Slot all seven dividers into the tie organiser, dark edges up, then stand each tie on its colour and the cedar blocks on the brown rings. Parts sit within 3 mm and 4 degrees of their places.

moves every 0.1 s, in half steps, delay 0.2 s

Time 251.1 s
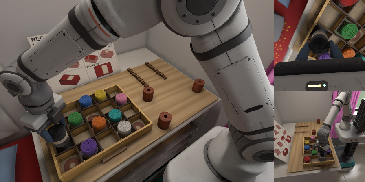C543 R440612315499600500530501595053e521508308

R500546500
R500552500
R502546501
R500536500
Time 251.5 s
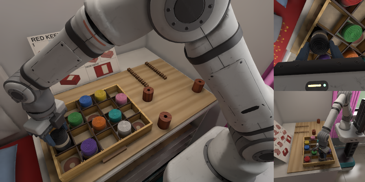C543 R440621315500600500530500595053e517511308

R500524500
R500518500
hold
hold
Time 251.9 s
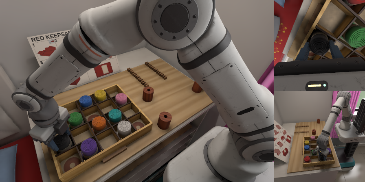C543 R440627315500600500530500595053e515514308

R500500500500500500519
hold
R500496500
R500490500
R500474500
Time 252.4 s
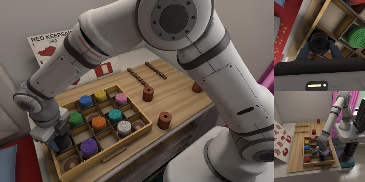C543 R440627315500600500530500595060e515514308

R504458502
R518440517
R538436534500500500504
R559456555
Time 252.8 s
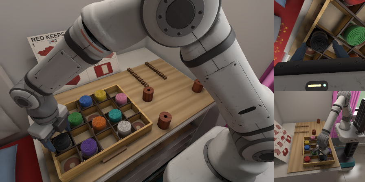C543 R441621316499600500530500595072e520509308

R574484565
R578498571
R579498572
R579498572
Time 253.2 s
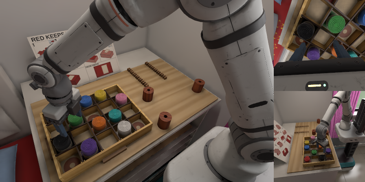C543 R454613328499600500530500595076e531501313

R579500572
R579500572
R579500572
R580498570
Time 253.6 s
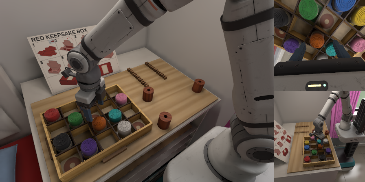C543 R472613343499600500530500595076e541496319

R580500570
R578500571
R578500571
R579500572
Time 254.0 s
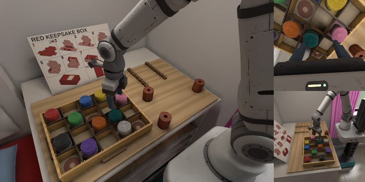C543 R489613359499600500530500595076e551493324

R579504572
R577508573
R576514570
R569518562
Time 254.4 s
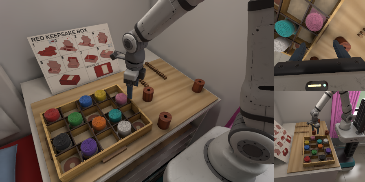C543 R507614374499600500530500595076e558492329

R557518551
R537516536
R523512521
R510506510
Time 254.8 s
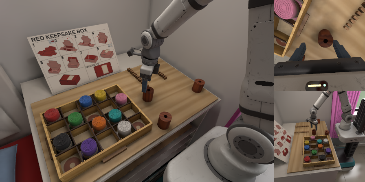C543 R520617387499600500530500595076e561493335

hold
hold
hold
R497512501
